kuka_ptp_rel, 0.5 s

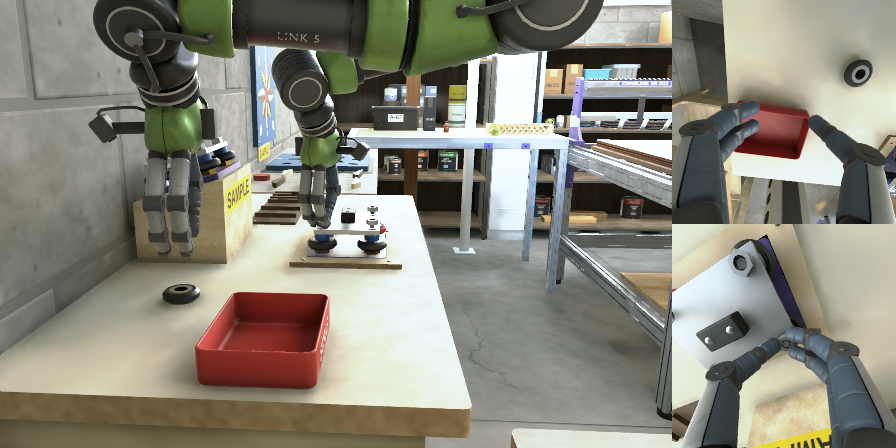R joints -32 32 44 -32 -100 -54, 549 4 70, -1 1 -100, 5 100 1, 6, tips 0 -12 144, 12 11 146, -12 12 146. L joints 25 18 77 40 -96 90, 558 368 131, 0 0 -100, 37 -93 0, 54, tips 0 36 145, 12 -35 146, -12 -35 146. Torso joints 829. Base. Camera 176 871 291, 36 -90 -24, -93 -37 0

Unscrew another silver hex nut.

R: PTP_REL {A1 0.72, A2 -13.08, A3 20.17, A4 0.26, A5 30.49, A6 -50.37}
R: GRIP(0.0)
L: GRIP(54.0)
